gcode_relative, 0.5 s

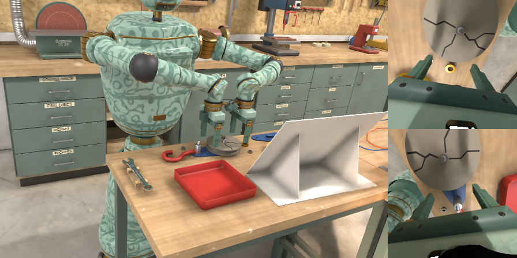R 394 92 58, 0 0 -100, 99 -10 0, 88. L 407 228 55, -1 -1 -100, -100 9 1, 88. Base. Camera 1382 -644 622, -76 51 -40, 52 85 8

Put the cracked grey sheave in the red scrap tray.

T1 G91 G1 X0.8 Y3.8 Z-31.7
T2 G91 G1 X-0.6 Y-4.6 Z-29.7
